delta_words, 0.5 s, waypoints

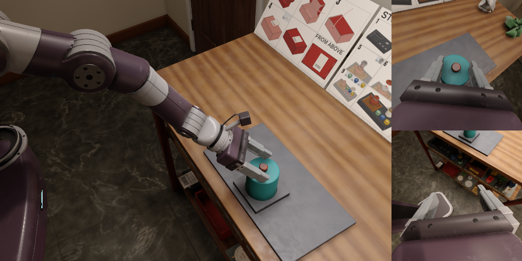R -168 610 51, 28 68 67, 95 -11 -28, 94. L 112 705 482, 78 60 -18, -22 -1 -98, 60. Camera 832, -6 76 65, 100 8 0

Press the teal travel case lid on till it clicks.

R right 0 tipaway 0 L left 30 up 50 away 10 tipaway 0
